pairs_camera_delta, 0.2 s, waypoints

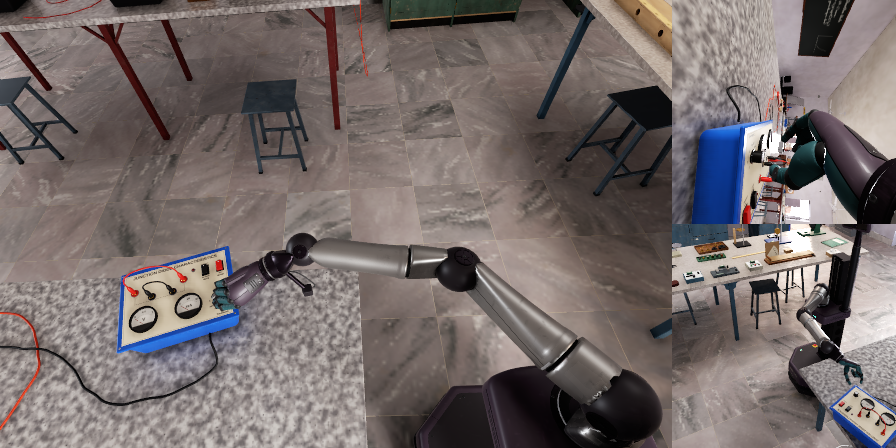R -274 171 895, -75 16 64, -44 60 -67, 25, tips 15 19 124, 15 74 125, 6 43 74, -10 41 66, -22 39 59. Camera 956, -7 -59 -81

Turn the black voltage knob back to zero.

position x=+40 y=-7 z=-36 rotation rx=-0.1 ry=+0.0 rz=-0.2 grip=+1 thumb thumb_x=+0 thumb_y=-1 thumb_z=+0 index index_x=+0 index_y=+0 index_z=+0 middle middle_x=+0 middle_y=+0 middle_z=-1 ring ring_x=+0 ring_y=+0 ring_z=+0 little little_x=+0 little_y=+0 little_z=+0
